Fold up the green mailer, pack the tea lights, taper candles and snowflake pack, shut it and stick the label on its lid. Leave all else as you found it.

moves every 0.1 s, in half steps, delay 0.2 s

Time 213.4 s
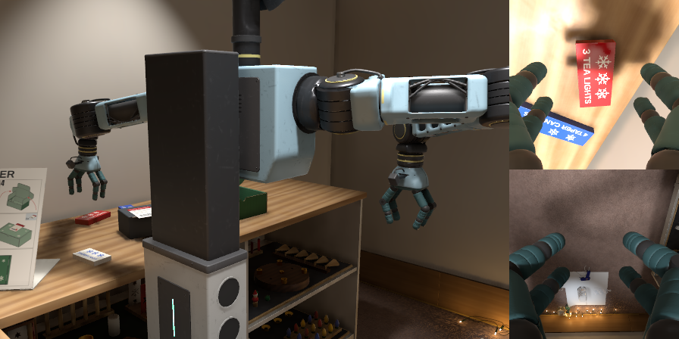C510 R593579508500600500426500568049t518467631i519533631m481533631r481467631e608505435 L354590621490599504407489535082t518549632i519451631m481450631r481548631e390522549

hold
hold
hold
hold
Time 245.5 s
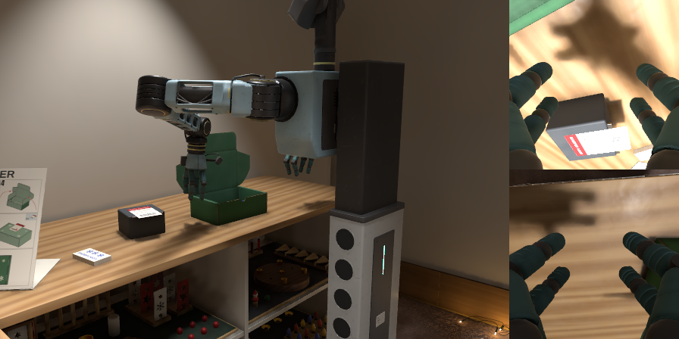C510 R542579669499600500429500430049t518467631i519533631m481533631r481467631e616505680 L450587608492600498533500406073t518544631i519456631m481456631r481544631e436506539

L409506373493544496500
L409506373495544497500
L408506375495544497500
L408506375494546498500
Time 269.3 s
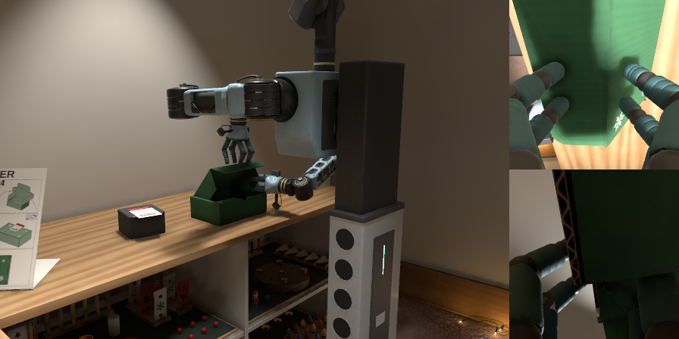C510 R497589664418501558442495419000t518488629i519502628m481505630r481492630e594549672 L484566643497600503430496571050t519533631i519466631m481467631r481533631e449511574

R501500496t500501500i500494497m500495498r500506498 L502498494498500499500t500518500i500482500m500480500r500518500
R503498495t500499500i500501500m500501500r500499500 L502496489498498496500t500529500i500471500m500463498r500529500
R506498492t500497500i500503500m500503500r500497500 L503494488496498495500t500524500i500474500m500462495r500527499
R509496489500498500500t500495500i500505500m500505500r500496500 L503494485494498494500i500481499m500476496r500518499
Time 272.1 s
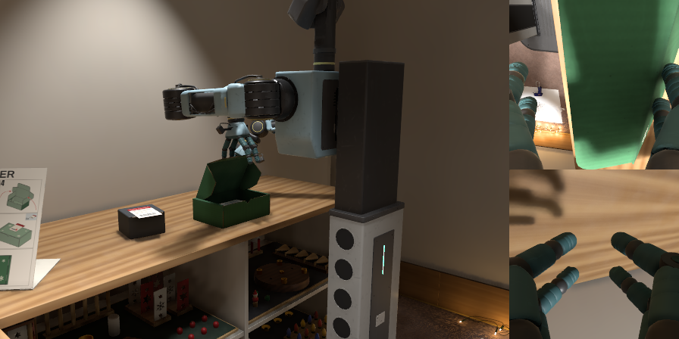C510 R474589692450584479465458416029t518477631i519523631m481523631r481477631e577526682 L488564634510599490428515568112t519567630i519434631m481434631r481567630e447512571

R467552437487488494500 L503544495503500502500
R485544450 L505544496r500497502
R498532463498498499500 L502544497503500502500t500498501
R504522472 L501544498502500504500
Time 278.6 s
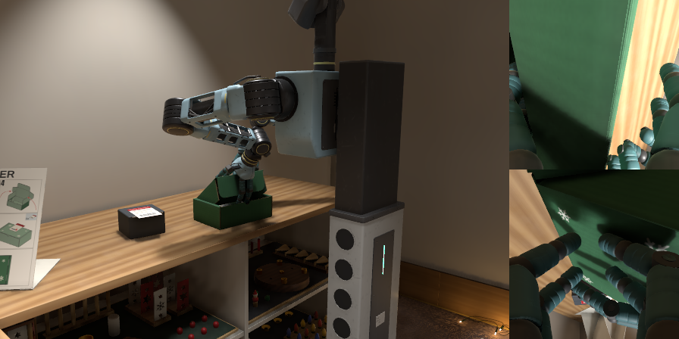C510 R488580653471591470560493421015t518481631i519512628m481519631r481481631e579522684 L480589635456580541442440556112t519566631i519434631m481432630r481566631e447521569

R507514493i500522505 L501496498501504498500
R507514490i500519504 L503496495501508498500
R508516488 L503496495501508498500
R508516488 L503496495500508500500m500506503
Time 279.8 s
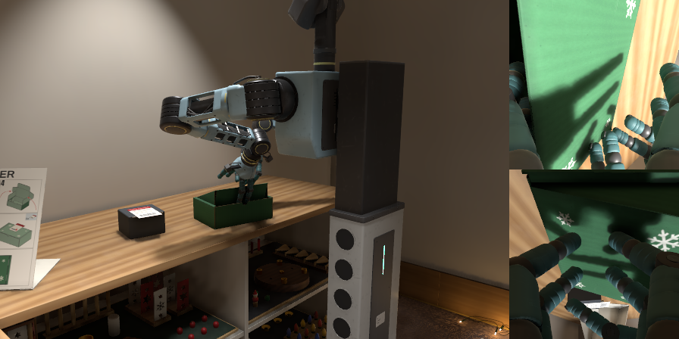C510 R491585651471591470560493421023t518481631i519521632m481519631r481481631e581523684 L482588634460580544447440560112t519566631i519434631m481433631r481566631e446520567

hold
R503510495 L501492498m500508503
Ri500511502 L502486497
R503510495 L503482495
R503510495i500510502 L506478492
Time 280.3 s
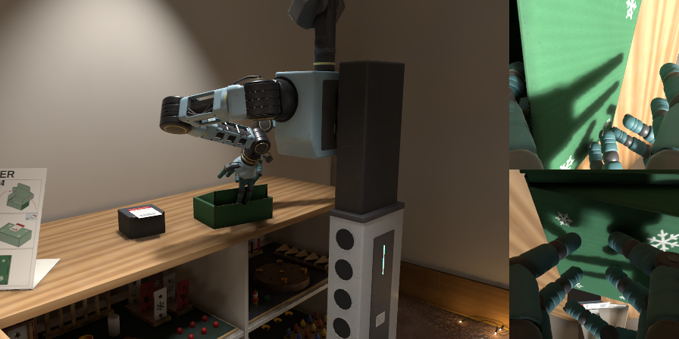C510 R491586650471591469560493421023t518481631i519520631m481519631r481481631e581523684 L482588634460580544447441560112t519566631i519434631m481433631r481566631e446520567

R503510495 L508476488
R503510495i500510503 L510476485
R503510495 L510476481
R503512495 L512476474
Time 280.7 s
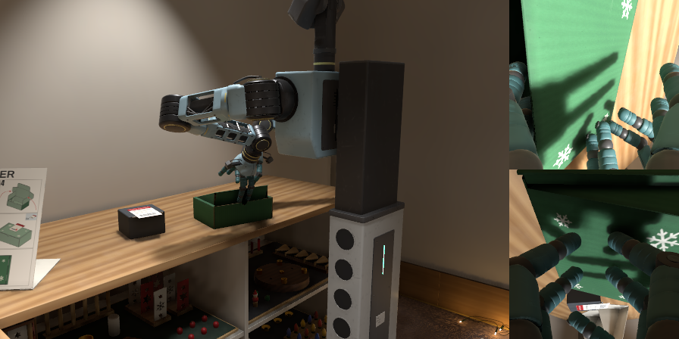C510 R491586650471591469560493421022t518481631i519520631m481519631r481481631e581523684 L482586633460580544447441560112t519566631i519434631m481433631r481566631e445519566

R503512495 L513474470m500509503
R503514495 L509472468
R504514493 L505470470
R504518493i500506501 L500470474m500497499
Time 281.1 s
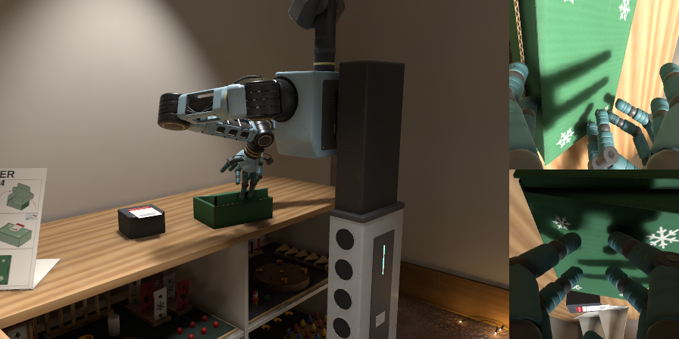C510 R491588650471591469560493421023t518481631i519521632m481519631r481481631e581524683 L485581629460581544447441560112t519566631i519434631m481436632r481566631e444517565

R504520493i500504500 L494470480m500494498e488478482
R504522493i500503500 L491470485500500500500m500493498e491474485
R503522495i500502500 L490470486e490480482
R503520495i500500499 L492472487m500498499e490484482
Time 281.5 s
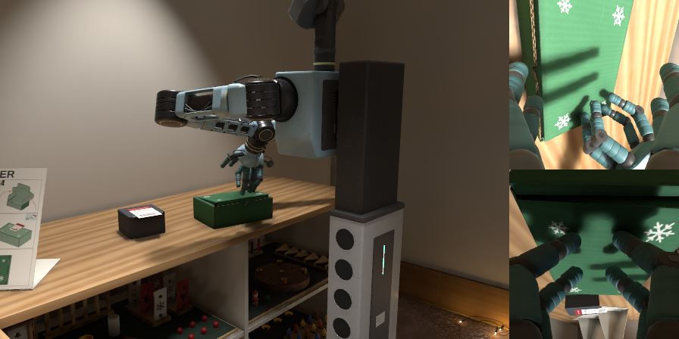C510 R492590649471591469560493421026t518481631i519524633m481519631r481481631e581525683 L485576624460580544446441560112t519566631i519434631m481438633r481566631e443515563

Rt500500501i500495499 L491474489e492486483
R503516495i500494498 L492480490
Ri500495499 L494486494
hold
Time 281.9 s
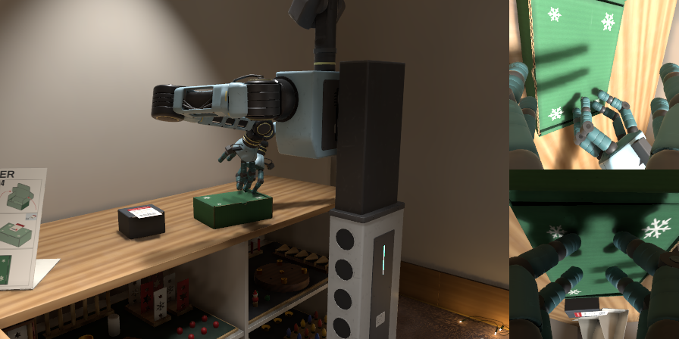C510 R492592649470591470560494420027t518481630i519524632m481519631r481481631e581526683 L483571622460580544446441560112t519566631i519434631m481434631r481566631e441511559

Rt502499502
hold
hold
R503510495t502495502i500503500m500503500r500497500 Lt500494500i500506500m500506500r500494500
R503502495 Lt500488500i500512500m500512500r500488500
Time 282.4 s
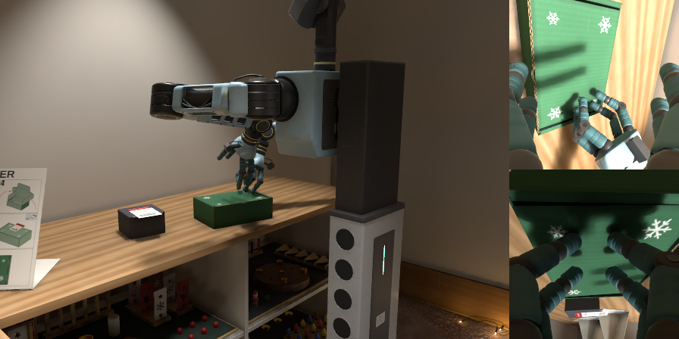C510 R492592649470591471560495420021t518482631i519519631m481519631r481481631e581525683 L483569621460580544446441560112t519566631i519434631m481434631r481566631e441510558

R504488498497502498500t502494502 Li500511500m500511500r500488500
R509476501497506498500 Lt500490500i500511500m500511500r500489500
R520464506499516494500 Lt500490500i500511500m500511500r500489500
R534462510498526492500t499501499 Lt500489500i500511500m500511500r500489500
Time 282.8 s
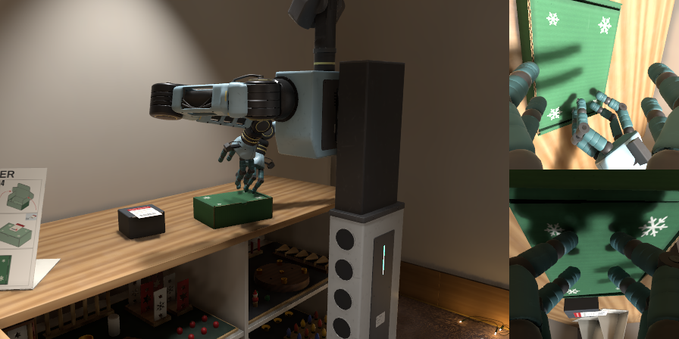C510 R493591648471591471560494420029t520477632i519522631m481522631r481478631e581525683 L482569622460580544446441560093t519554632i519445631m481445632r481555631e441510558

R551468517500540486500 Lt500490500i500511500m500511500r500489500
R565476521499550483500t499502499 Lt500490500i500511500m500510500r500489500
R574484525502558479500t499501499 Lt500498500i500504500m500504500r500496500
R579488528502562479500 Lt500492499i500512499m500513499r500487499
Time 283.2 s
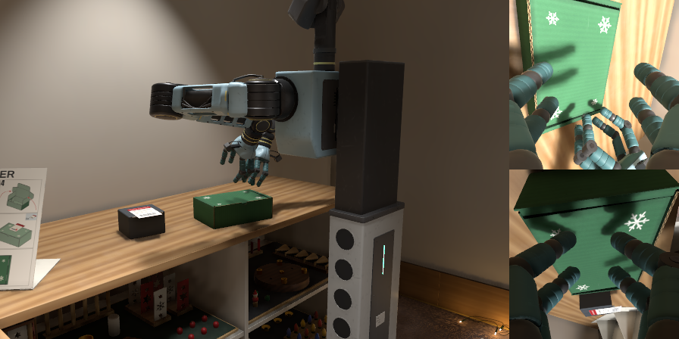C510 R497585650471592474548491413029t519477632i519522631m481522631r481478631e587522684 L482569622460580544446441560071t519543632i519456632m481456632r481544631e441510558

R581490530501564477500 L501500498t500498499i500502499m500502499r500497499
R581490530501566477500 Lt500491498i500513498m500512498r500488498
R580490531501566477500e550480493 Lt500501500i500498500m500498500r500503500
R580490531501566477500e549476491
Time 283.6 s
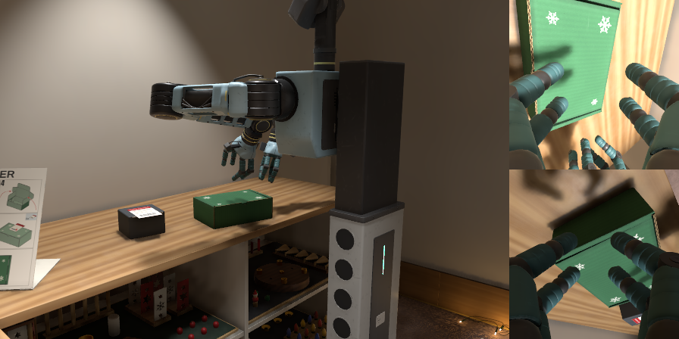C510 R511583656475596485512488401028t519478631i519522631m481522631r481478631e598519684 L482569622460580544446441560053t519535631i519466631m481466631r481533631e441510558

R581490530502564475500e547480490
R581490530502564475500
R578490530503562478500 Lr500501500
R572490528503560478500
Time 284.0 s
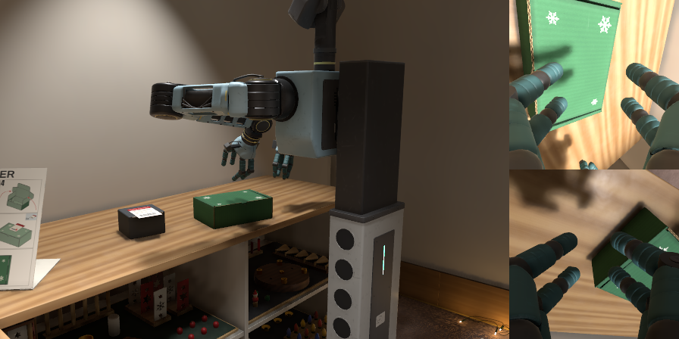C510 R527581663485599495466491406028t518478631i519522631m481522631r481478631e608515683 L482569622460580544446441560055t519536631i519465631m481465631r481535631e441510558

R564492523500554481500
R553494518501544484500
R534496513500528488500
hold
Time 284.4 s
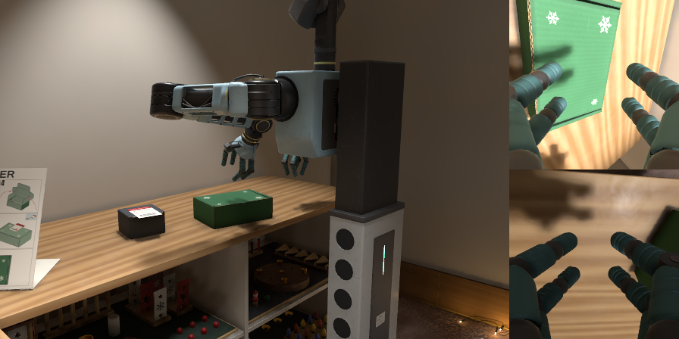C510 R539580668496600499435497424028t518478631i519522631m481522631r481478631e616513680 L483569622460580544446441560055t519536631i519464631m481464631r481536631e441510558

R504498501
hold
hold
hold
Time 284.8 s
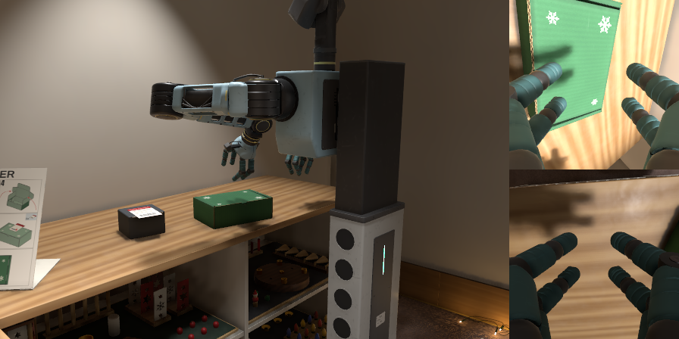C510 R543579669500600500429500430028t518478631i519522631m481522631r481478631e618513679 L483569622460580544446441560055t519536631i519464631m481464631r481536631e441510558

hold
hold
R498498496
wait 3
R501500498 B500501500
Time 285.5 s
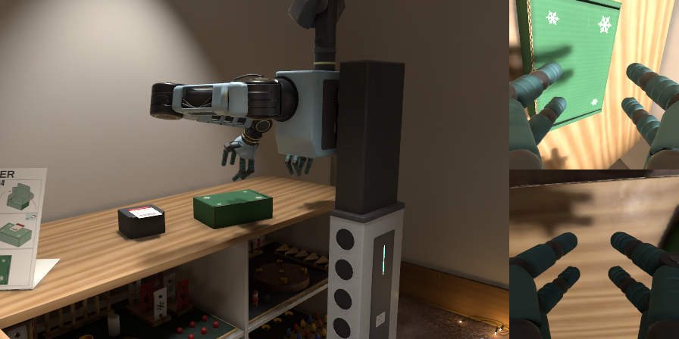C510 R542579669500600500429500430028t518478631i519522631m481522631r481478631e617513679 L483569622460580544446441560055t519536631i519464631m481464631r481536631e441510558

B498507501
B495518503
B492531505
B489543506
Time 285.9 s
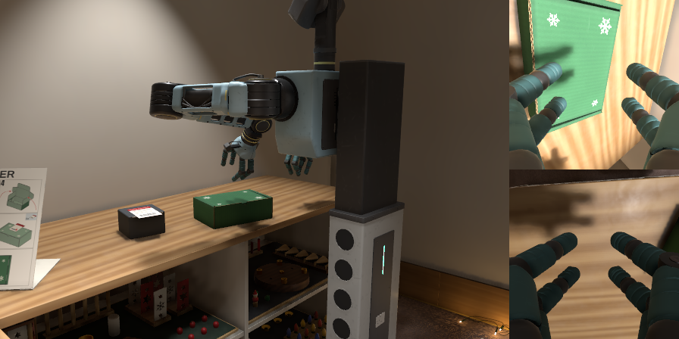C510 R542580668500600499429500430028t518478631i519522631m481522631r481478631e617513678 L482569621460581544446441560055t519536631i519464631m481464631r481536631e440510557

B486552508
B484558509
B483560509
B484559509
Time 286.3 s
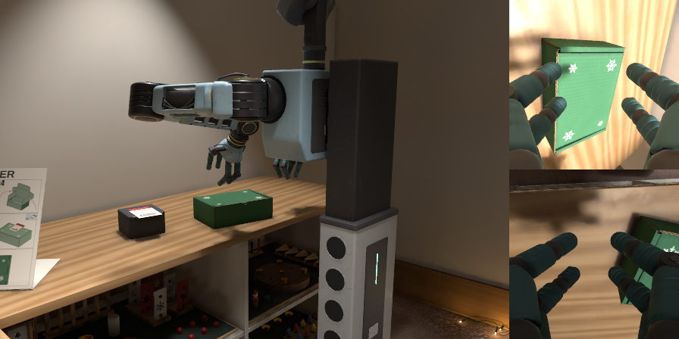C510 R529579649500600500431500428028t518478631i519522631m481522631r481478631e605513664 L470569600459580543445441559055t519536631i519464631m481464631r481536631e431510539

R503500499 B485556508
B486550507
B489541506
B492530505
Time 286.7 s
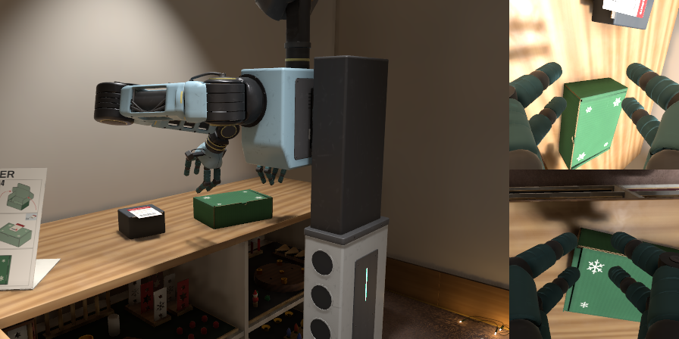C510 R514579626500600500432500426028t518478631i519522631m481522631r481478631e590513642 L456569575458580542444441557055t519536631i519464631m481464631r481536631e419510513

B495518503
hold
hold
hold
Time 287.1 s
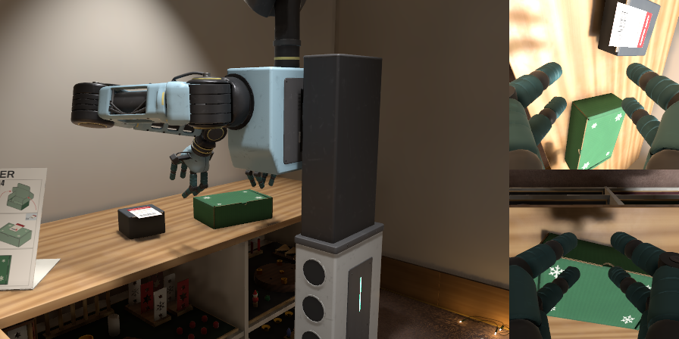C510 R507579614501600500433501425028t518478631i519522631m481522631r481478631e581513630 L450569563458580542443441556055t519536631i519464631m481464631r481536631e412510499

hold
hold
L479518498507504504500
L461540505512508510500
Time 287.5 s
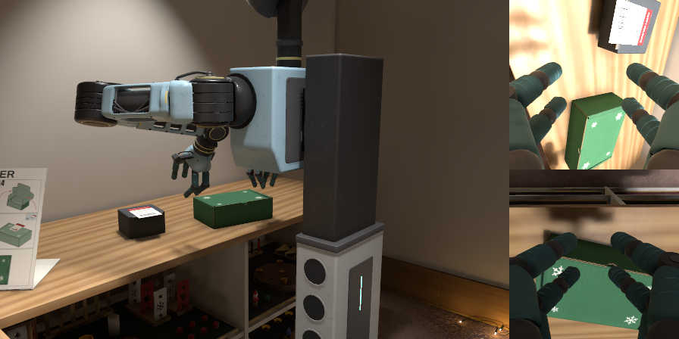C510 R508580616500600500433500425028t518478631i519522631m481522631r481478631e581513630 L451569565457581541443441557055t519536631i519464631m481464631r481536631e412510499

L439562512519512515500
L426574514522516517500
L419582514524518518500
L417582513526518519500
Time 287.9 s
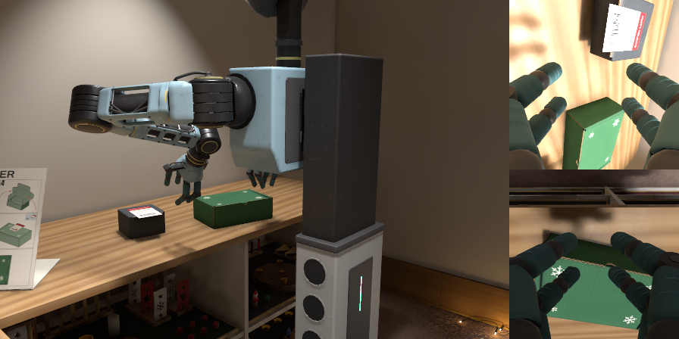C510 R507579615500600500433500425028t518478631i519522631m481522631r481478631e581513630 L443577567455574549449433555056t519536631i519464631m481464631r481536631e411512495

L427576509524516518500
L440564508519514515500
L462540504512510510500
hold
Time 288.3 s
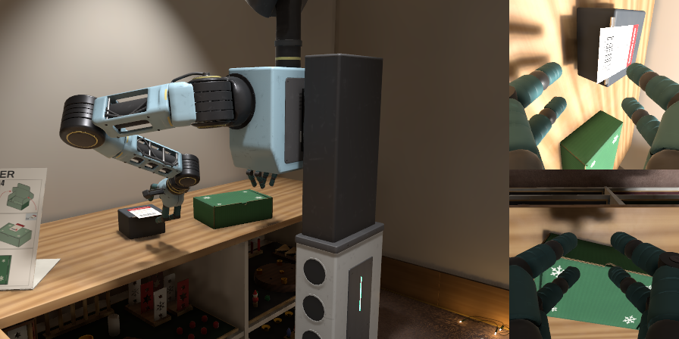C510 R507579615500600500433500425028t518478631i519522631m481522631r481478631e581513630 L429590570453561564463421548056t519536631i519464631m481464631r481536631e410519485

hold
L499500497
hold
Rt500501500i500499500 L500500500t500495500i500505500m500505500r500495500
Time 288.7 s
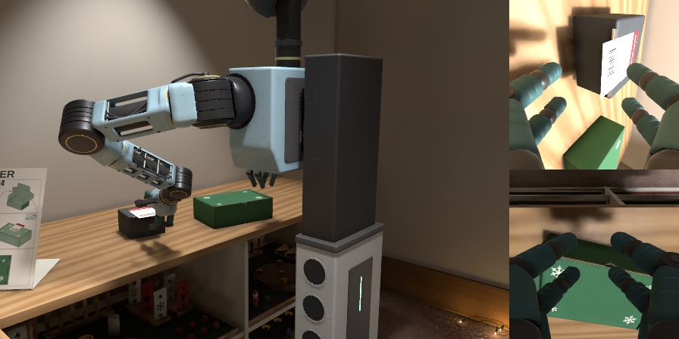C510 R507579615500600500433500425028t518478631i519522631m481522631r481478631e581513630 L426594570453557567467418547056t519536631i519464631m481464631r481536631e411521483

Rt500503500i500494499m500495499r500505499 L497504508
Ri500497500m500497500r500503500 L492508519t500495500i500505500m500505500r500495500
Rt500503499i500495499m500495499r500505499 L488512528t500495500i500505500m500505500r500495500
Rt500499500i500501500m500501500r500499500 L485514533t500495500i500505500m500505500r500495500
Rt500500501i500501500m500501500r500500501 L481514536t500495500i500505500m500505500r500495500
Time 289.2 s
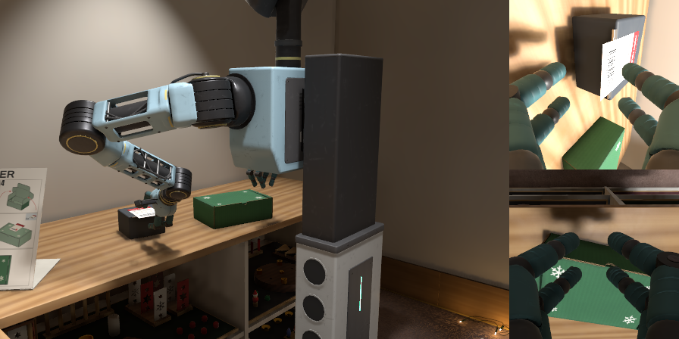C510 R507579615500600500433500425022t518480631i519519631m481519631r481480631e581513630 L425594572453557567467418547047t519531631i519468631m481468631r481532631e411522484

Rt500500501m500501501r500499501 L480510534t500495500i500505500m500505500r500495500
L483506529t500495500i500505500m500505500r500495500
L486502522t500495500i500505500m500505500r500495500
L490500515t500495500i500505500m500505500r500495500
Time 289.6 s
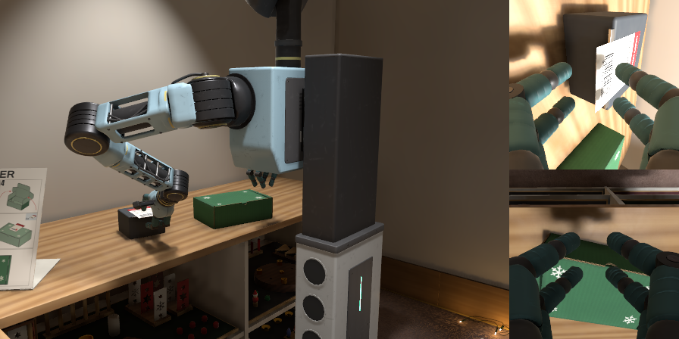C510 R507579615500600500433500425022t518481631i519519631m481519631r481481631e581513630 L421597578453557567467418547035t519525631i519473631m481474631r481526631e412523488

Lt500495500i500505500m500505500r500495500
L498498503t500495500i500505500m500505500r500495500
Lt500495500i500505500m500505500r500495500
Lt500495500i500505500m500505500r500495500
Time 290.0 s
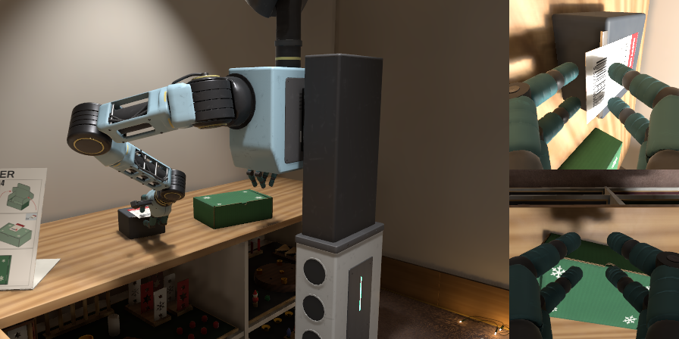C510 R507579615500600500433500425022t518481631i519519631m481519631r481481631e581513630 L419598581453557567467418547023t519519631i519479631m481480631r481521631e412523490

Lt500495500i500505500m500505500r500495500
Lt500495500i500505500m500505500r500495500
Lt500495500i500505500m500505500r500495500
Lt500495500i500505500m500505500r500495500
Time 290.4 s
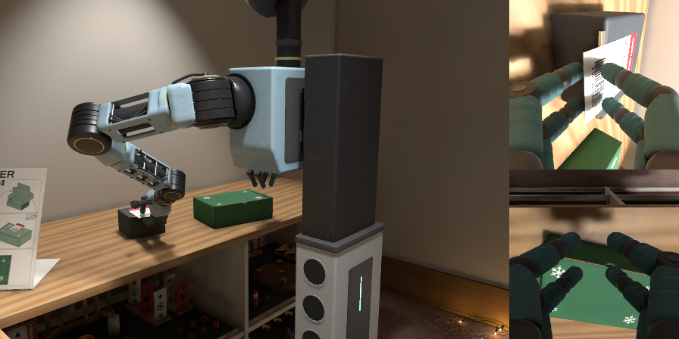C510 R507579615500600500433500425022t518481631i519519631m481519631r481481631e581513630 L419597582453557567467418547011t519513631i519485631m481485631r481515631e412523491

Lt500495500i500505500m500505500r500495500
Lt500499500i500505500m500505500r500495500
Li500500499m500501500r500497500
Lt500496498i500505498m500505498r500496498
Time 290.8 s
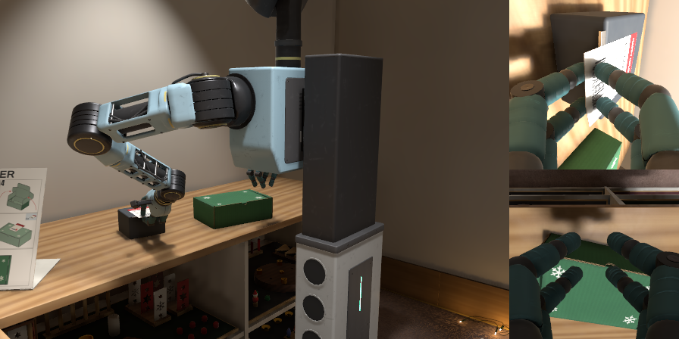C510 R507579615500600500433500425022t518481631i519519631m481519631r481481631e581513630 L419597582453557567467418547001t519508631i519490631m481491631r481510631e412523491

Lt500492496i500509495m500510495r500491495
Lt500490495i500513494m500514493r500488493
L501498498
L501494498t500491496i500511495m500511494r500490495e498488506
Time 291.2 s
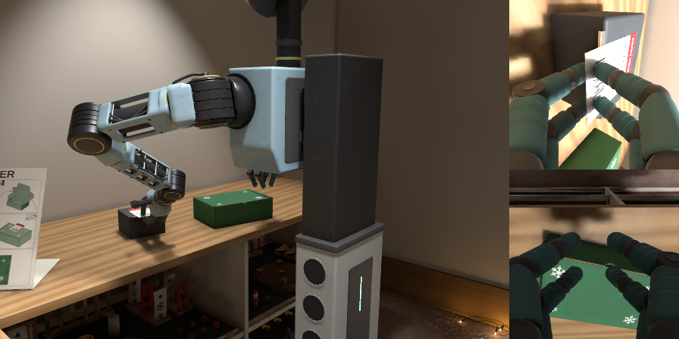C510 R507579615500600500433500425022t518481631i519519631m481519631r481481631e581513630 L419597582453557567467418547000t519507631i519492631m481492631r481508631e412523491

L501488498t500492497e498486503
L501480498
L500472500
L498464499
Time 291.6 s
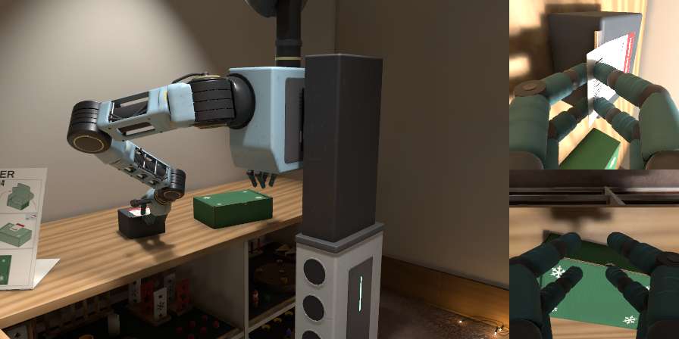C510 R507579615500600500433500425022t518481631i519519631m481519631r481481631e581513630 L419597582453557567467418547000t519506630i519493630m481493630r481507630e412522491

L497456501
L498446503
L498440503
L505430503
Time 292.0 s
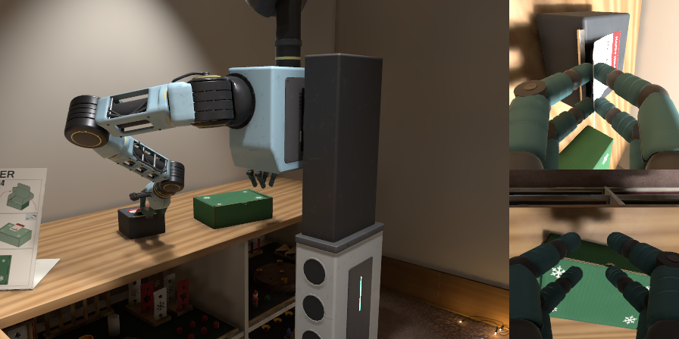C510 R507579615500600500433500425022t518481631i519519631m481519631r481481631e581513630 L419591582453557567467418547000t519506631i519494630m481495629r481507630e411518490

L515422503500498500500t500492496i500509496m500508496r500490495
L540418505
L562420507500496500500
Re497502501 L588424512500494500500e514470559
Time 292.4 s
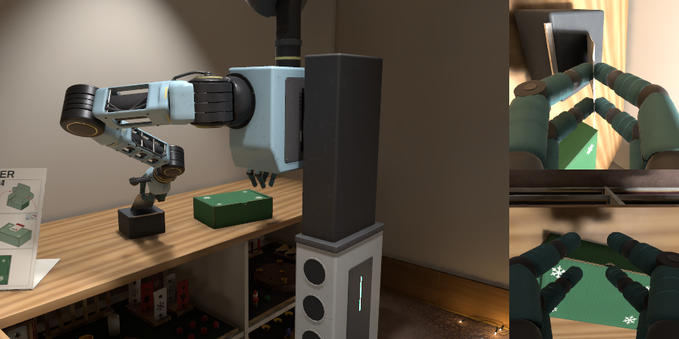C510 R507579615500600500433500425022t518481631i519519631m481519631r481481631e581513630 L419579583453557567467418547000t519506631i519494630m481495629r481507630e410512488

L601430514500492500500e520472578
L601440514
L586452511500494500500
L556468506
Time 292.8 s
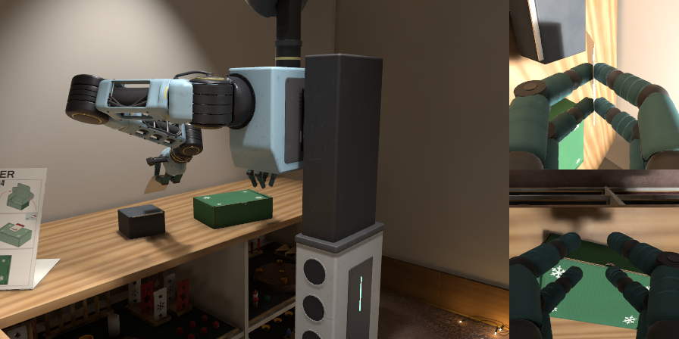C510 R507579615500600500433500425022t518481631i519519631m481519631r481481631e581513630 L432566585451557566465418546000t519505630i519494630m481494630r481506630e412506496

hold
hold
hold
hold
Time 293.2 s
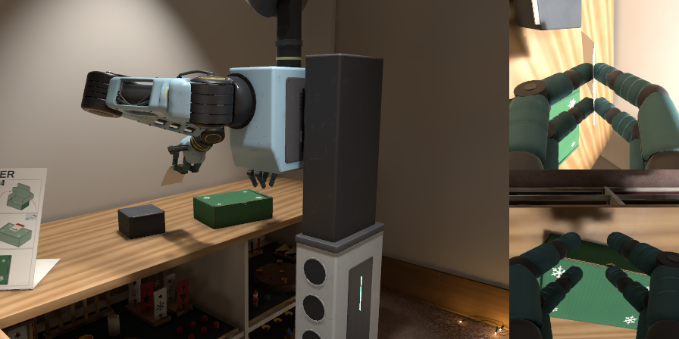C510 R507579615500600500433500425022t518481631i519519631m481519631r481481631e581513630 L444559587449558564464418545000t519505630i519494630m481494630r481506630e415505506

B500499500
B501493498
B501482495
B502469492
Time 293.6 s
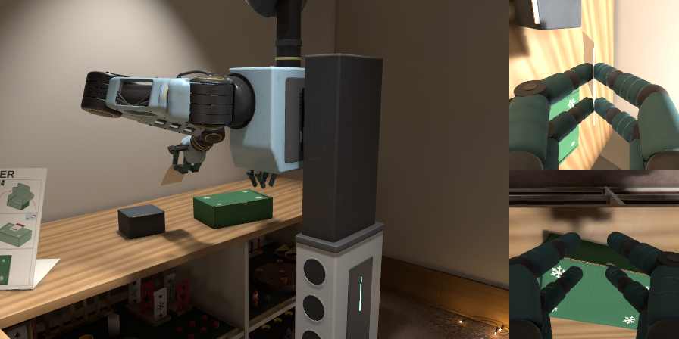C510 R507579615500600500433500425022t518481631i519519631m481519631r481481631e581513630 L444559587449557564464418545000t519505630i519494630m481494630r481506630e415505506

L508500506499500502500 B503458490
B503450488
L505500503 B503446486
B503444485
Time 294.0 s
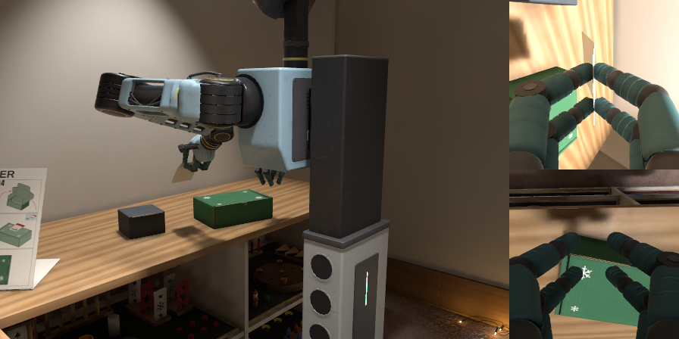C510 R516579625500600500432500427022t518481631i519519631m481519631r481481631e592513639 L452559598451557566465418545000t519505630i519494630m481494630r481506630e423505518

B504446486
B503450487
B503458489
B502468492
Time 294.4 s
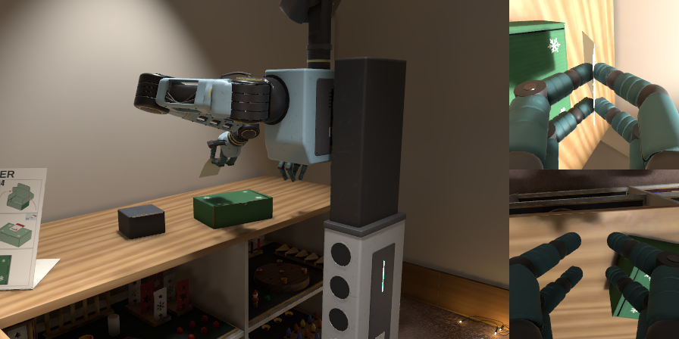C510 R535579642500600500429500430022t518481631i519519631m481519631r481481631e612513654 L470559618453557567467418547000t519505630i519494630m481494630r481506630e438505541

B501480495
hold
hold
hold
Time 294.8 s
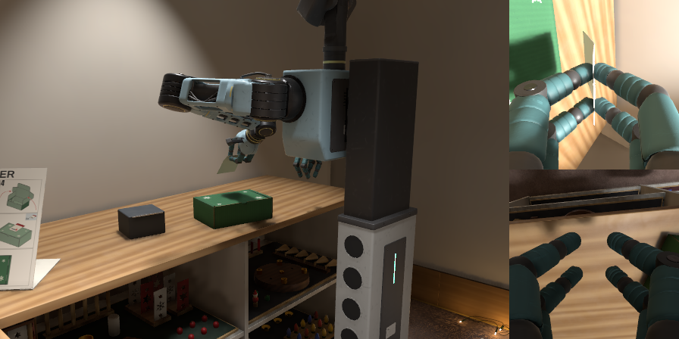C510 R550580656500600499427500432022t518481631i519519631m481519631r481481631e624513664 L484559634455558568468418548000t519505630i519494630m481494630r481506630e448505555

hold
hold
Lt500491496m500508497
hold
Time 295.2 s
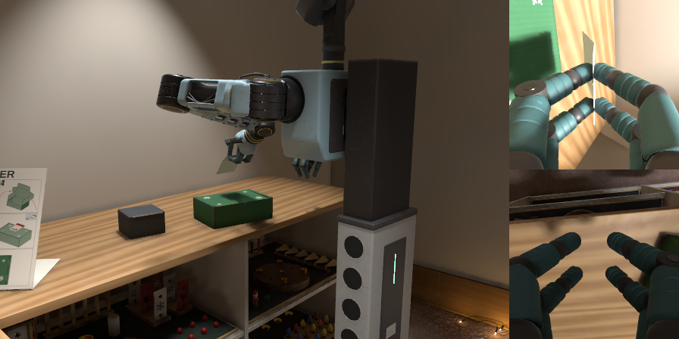C510 R549579655500600500427500432022t518481631i519519631m481519631r481481631e624513664 L483559633455557569468418548000t519505630i519494630m481494630r481506630e448505555

hold
R495498497 L498500496
R474498500500496500500 L498510496
R447498501500492500500 L499524497
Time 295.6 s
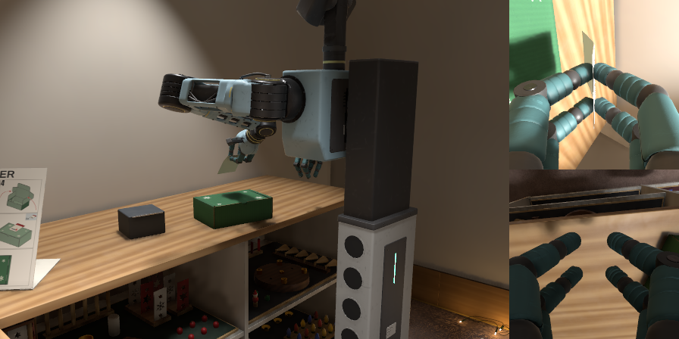C510 R550579656500600500427500432022t518481631i519519631m481519631r481481631e625513664 L484559633455557568468418548000t519505630i519493630m481494630r481506630e448505555

R417498503502488501500 L498538496
R396498505502486501500 L496546495
R381498506502484501500 L496548492
R372498505503484502500 L497546493
